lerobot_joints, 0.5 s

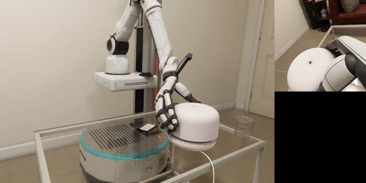R joints -96 36 117 69 -45 49, 102 684 92, -16 73 -66, 98 18 -5, 136, tips 21 -26 170, 30 153 175, 6 150 178, -17 146 173, -40 142 149. Torso joints 286. Camera 599 1145 327, -51 -83 -22, -86 51 2
{"j1.pos": -95.6, "j2.pos": 36.5, "j3.pos": 117.1, "j4.pos": 69.4, "j5.pos": -44.6, "j6.pos": 49.1, "grip.pos": 100, "thumb_x.pos": 21.5, "thumb_y.pos": -26.0, "thumb_z.pos": 170.0, "index_x.pos": 29.9, "index_y.pos": 152.8, "index_z.pos": 174.9, "middle_x.pos": 5.9, "middle_y.pos": 149.9, "middle_z.pos": 177.6, "ring_x.pos": -17.2, "ring_y.pos": 145.5, "ring_z.pos": 172.9, "little_x.pos": -39.5, "little_y.pos": 141.9, "little_z.pos": 148.6, "t1.pos": 286.4}

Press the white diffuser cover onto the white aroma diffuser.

{"j1.pos": -95.3, "j2.pos": 36.6, "j3.pos": 117.5, "j4.pos": 68.6, "j5.pos": -44.8, "j6.pos": 49.9, "grip.pos": 100, "thumb_x.pos": 19.2, "thumb_y.pos": -1.9, "thumb_z.pos": 174.0, "index_x.pos": 28.4, "index_y.pos": 124.6, "index_z.pos": 181.6, "middle_x.pos": 7.3, "middle_y.pos": 129.2, "middle_z.pos": 179.3, "ring_x.pos": -16.2, "ring_y.pos": 138.7, "ring_z.pos": 174.0, "little_x.pos": -39.5, "little_y.pos": 141.8, "little_z.pos": 148.7, "t1.pos": 286.4}
